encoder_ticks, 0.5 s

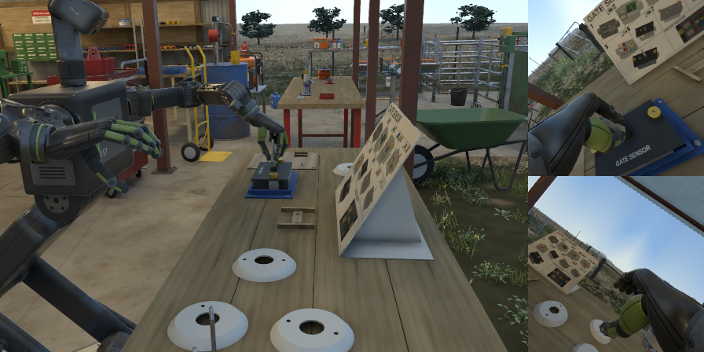R joints 56 140 -68 135 -136 -20 -120, 329 -400 245, 67 19 -71, 69 19 70, 70, tips 15 5 125, 21 89 126, 4 89 125, -12 90 122, -27 91 108. L joints 82 71 -78 121 59 -67 57, 483 275 92, 8 -6 -100, -100 0 -8, 7, tips 15 -31 124, 24 -53 126, 6 -54 125, -10 -43 56, -22 -42 51. Torso joints 309. Base. Camera 640 -1142 460, -13 95 -29, 99 12 -3
2687,3642,1278,3584,499,1818,683,70,15,5,125,21,89,126,4,89,125,-12,90,122,-27,91,108,2984,2854,1158,3429,2714,1283,2693,7,15,-31,124,24,-53,126,6,-54,125,-10,-43,56,-22,-42,51,309,0,0,2048

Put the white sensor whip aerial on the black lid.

2687,3642,1278,3584,499,1818,683,69,15,5,124,21,89,126,4,89,125,-12,90,122,-28,92,108,2980,2855,1157,3431,2709,1286,2696,0,16,-44,120,22,-44,122,6,-50,123,-10,-42,56,-21,-42,51,309,0,0,2048
